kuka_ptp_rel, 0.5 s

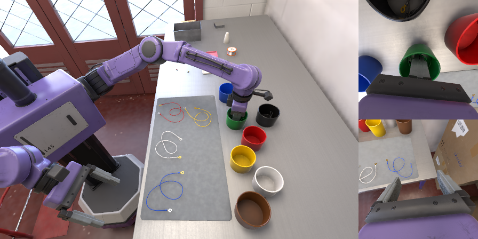R joints 156 27 49 119 90 41 37, 507 -20 147, 64 33 -70, 57 -81 14, 94. L joints 128 38 18 50 -9 -96 -142, 595 503 25, -1 0 -100, 36 -93 0, 1. Torso joints 597. Camera 770 28 611, -47 44 -77, 75 65 -10

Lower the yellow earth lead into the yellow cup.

L: PTP_REL {A1 0.59, A2 -0.46, A3 0.14, A4 -1.08, A5 1.02, A6 -2.06, A7 0.59}
L: GRIP(16.7)
